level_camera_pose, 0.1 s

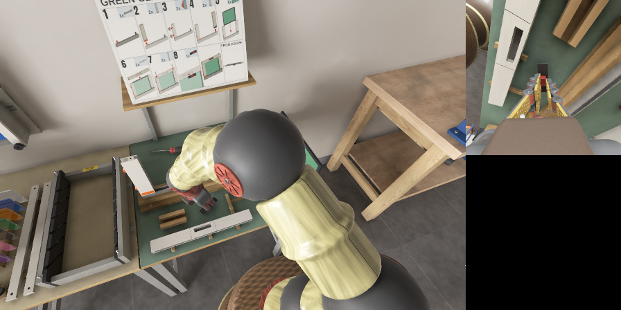R -96 816 404, 18 97 19, -75 0 66, 11. Base. Head -19 52. Camera 863, 0 78 62, 100 0 0
R476704351518597519425500566011 B500500500 E500500

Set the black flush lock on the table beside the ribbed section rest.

R476705351518597519425501566000
